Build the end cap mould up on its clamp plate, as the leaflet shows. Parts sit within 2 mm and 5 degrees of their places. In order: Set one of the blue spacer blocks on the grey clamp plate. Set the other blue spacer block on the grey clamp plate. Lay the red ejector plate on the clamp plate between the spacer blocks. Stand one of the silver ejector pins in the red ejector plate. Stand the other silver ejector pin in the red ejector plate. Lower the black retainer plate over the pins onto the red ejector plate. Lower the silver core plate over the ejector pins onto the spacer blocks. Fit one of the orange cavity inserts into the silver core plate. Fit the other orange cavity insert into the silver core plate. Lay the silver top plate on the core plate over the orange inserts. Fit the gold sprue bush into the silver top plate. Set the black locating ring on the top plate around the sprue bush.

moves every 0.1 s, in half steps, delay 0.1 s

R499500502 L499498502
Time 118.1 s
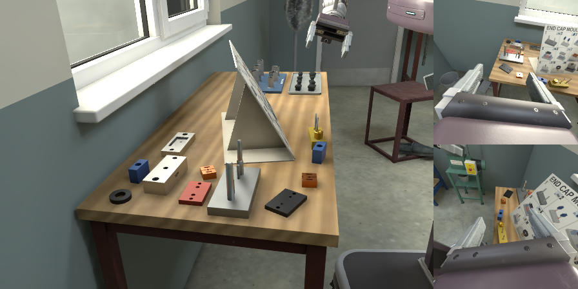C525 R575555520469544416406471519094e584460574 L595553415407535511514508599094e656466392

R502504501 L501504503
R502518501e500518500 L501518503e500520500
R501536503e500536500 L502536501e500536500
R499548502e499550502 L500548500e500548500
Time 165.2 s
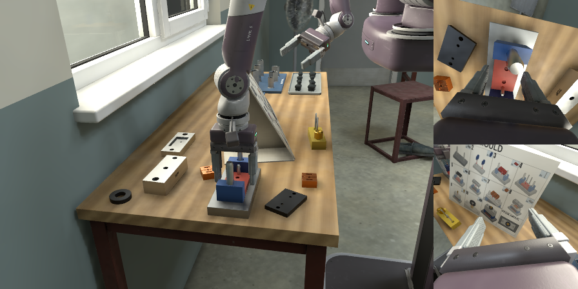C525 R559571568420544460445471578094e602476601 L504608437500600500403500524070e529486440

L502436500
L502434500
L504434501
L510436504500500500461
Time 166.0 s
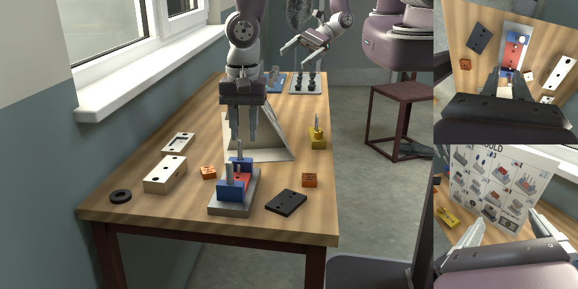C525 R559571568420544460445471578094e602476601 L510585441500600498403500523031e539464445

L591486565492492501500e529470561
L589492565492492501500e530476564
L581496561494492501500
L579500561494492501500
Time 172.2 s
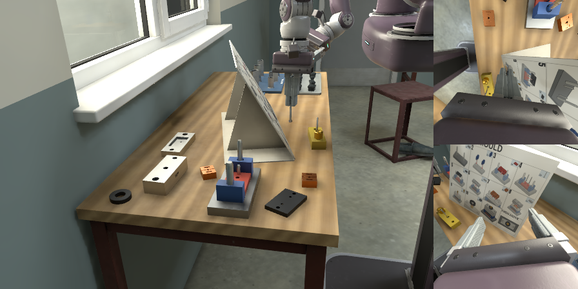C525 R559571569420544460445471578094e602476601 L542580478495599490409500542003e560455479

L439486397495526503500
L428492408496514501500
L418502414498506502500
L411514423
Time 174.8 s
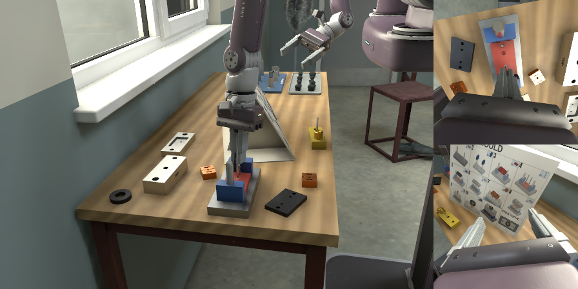C525 R559570568420544460445471578094e602476601 L507601444493599488417500555003e532477451

L502502498500500500516
hold
hold
hold
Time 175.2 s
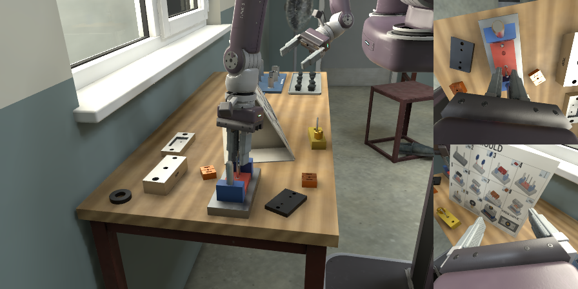C525 R559571568420544460445471578094e602476601 L506601444493599488417501555019e532478451

L502494498
L502478498
L502458500
L502446500
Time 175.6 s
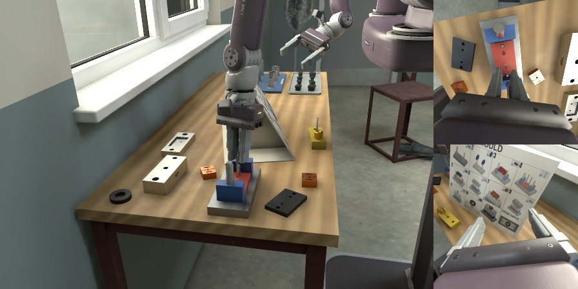C525 R559571568420544460445471578094e602476601 L506598444493599488417500555019e532476451

L506442501502500500512
L521444507
L542448517500496500500
L566458533500488500500
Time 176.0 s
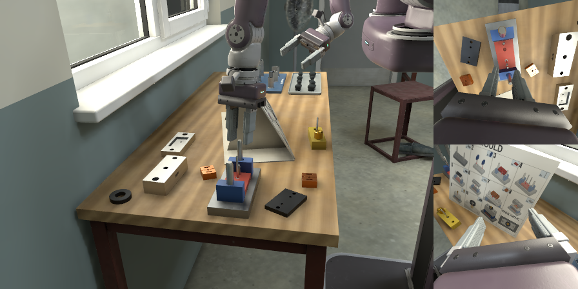C525 R559571568420544460445471578094e602476601 L508588444492599489417500555031e537466451

L582466547500478500500
L590478557500470498500
L591488563500468498500
L586500570500466498500
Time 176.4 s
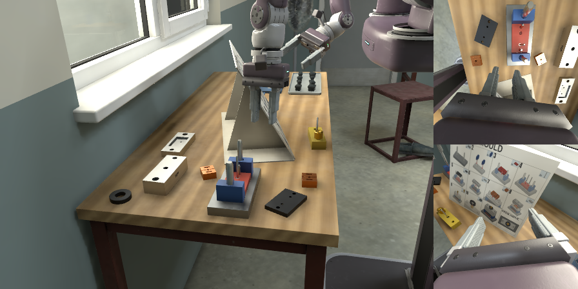C525 R559571568420544460445471578094e602476601 L525580455494599487409500541031e546457458

L579508575500466500500
L573514578500468498500
L568518580502472498500
L560524578502480498500
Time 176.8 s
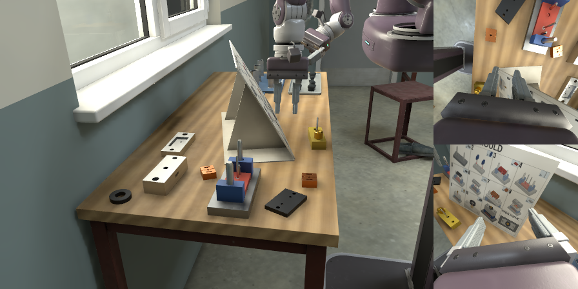C525 R559571568420544460445471578094e602476601 L540581471497599485402500519031e555456471

L557526578502488498500
L557530576
L555530574
L556528568
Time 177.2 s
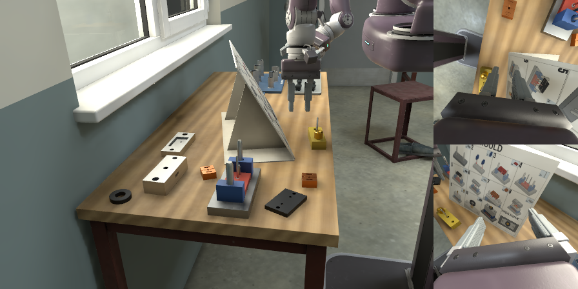C525 R559571568420544460445471578094e602476601 L551587487498599485401500512031e561461485

L557526564
L557522560
L554518555
L547512548
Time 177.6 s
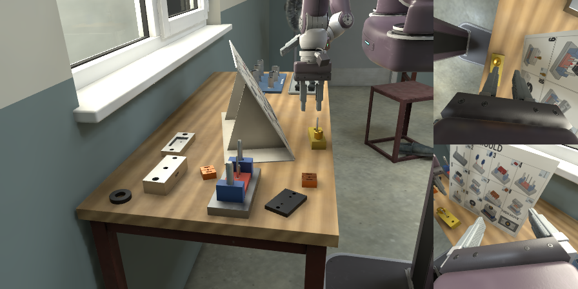C525 R559571569420544460445471578094e602476601 L560591499498599485401500512031e569466498

L536510538
L523506522
hold
hold
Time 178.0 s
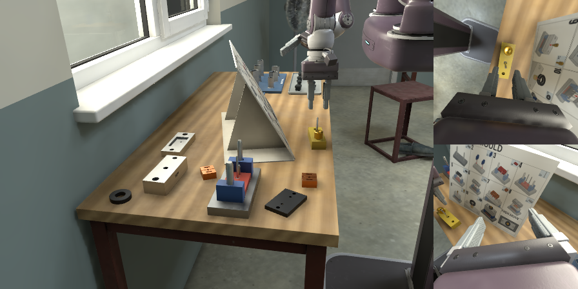C525 R559571569420544460445471578094e602476601 L568593507498599485401500511031e575468505

hold
L501518496502500500500
L501534496
L500538498502500500500
